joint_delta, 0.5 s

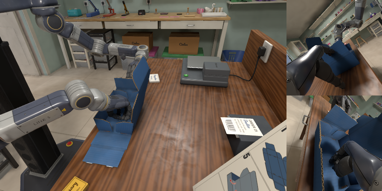R joints 44 49 -83 96 65 -55 -22, 476 -24 15, 8 14 -99, 44 88 16, 0, tips 11 40 118, 22 43 123, 3 48 123, -13 51 122, -27 53 109. L joints 60 52 -76 69 129 -81 -91, 476 155 71, 4 -67 -74, -5 74 -67, 96, tips 15 11 123, 25 -107 124, 7 -105 125, -10 -40 67, -21 -39 60. Torso joints 480. Base. Camera 707 -505 448, -22 81 -54, 97 23 -4

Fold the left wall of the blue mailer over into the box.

R499493492484501500491500t501499501i502506502m498508506r500501500l500501500 L509514487570467523557469t500485502i499524502m500523500r500500500l500500500 T499 B500500500
